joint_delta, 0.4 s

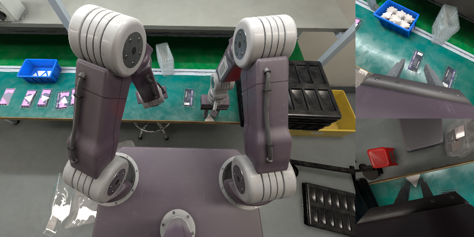R joints -9 45 122 -1 13 9, 375 -140 12, 1 0 -100, -1 100 0, 32. L joints -24 33 140 -135 29 -8, 433 124 93, 55 14 -82, 25 -97 0, 62. Torso joints 615. Camera 2 1 755, 43 1 -90, 2 -100 0

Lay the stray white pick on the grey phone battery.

R498501506494496507499 L500500500501500499500
